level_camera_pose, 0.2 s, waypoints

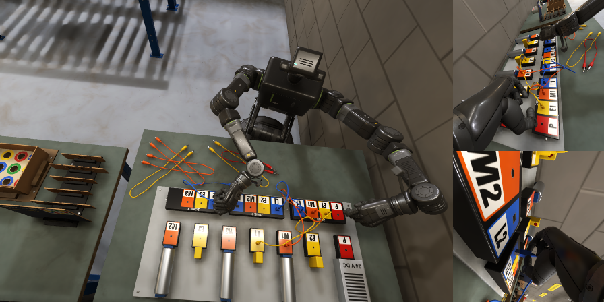R 11 858 222, -86 51 -2, 0 -4 -100, 1, tips 17 35 107, 19 57 109, 6 45 63, -10 43 56, -22 41 51. L 515 757 188, -12 96 24, 90 0 44, 12, tips 17 -27 107, 18 -66 108, 7 -44 74, -10 -40 66, -21 -39 59. Base. Camera 1742, 7 88 47, 100 -8 0
R503714305414551498500496400001t500500500i500500500m500500500r500500500l500500500 L629689297488596524590500544012t500500500i500500500m500500500r500500500l500500500 B500500500

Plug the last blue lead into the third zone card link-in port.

R503715306414551498500496400000t504524483i505476480l501499501 L629689297488596524590500544013r500499499
